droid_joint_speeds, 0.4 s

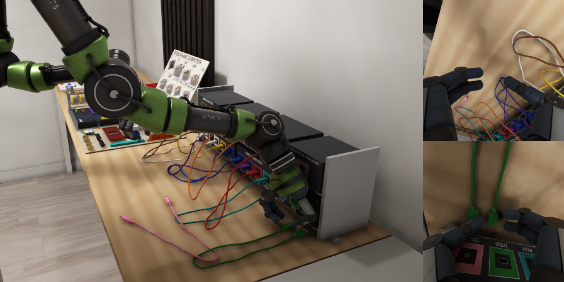R joints 7 20 56 -39 -57 -102, 605 -342 794, 6 3 -100, -38 92 0, 29, tips 0 -24 130, 12 23 131, -12 23 131. L joints -31 -16 115 -34 -77 -118, 384 110 896, 2 -2 -100, 87 49 0, 32, tips 0 25 130, 12 -24 131, -12 -24 131. Torso joints 736. Base. Camera 114 -978 1305, 39 85 -36, 91 -42 0

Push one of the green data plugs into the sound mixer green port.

[0.00, 0.06, -0.17, -0.05, 0.09, 0.09, 0.77, 0.000, 0.000, 0.000, 0.000, 0.000, 0.000, 0.000, 0.000, 0.000, 0.00, 0.01, -0.01, 0.00, 0.00, 0.00, 0.75, 0.000, 0.000, 0.000, 0.000, 0.000, 0.000, 0.000, 0.000, 0.000, 0.000, 0.000, 0.000, 0.000]
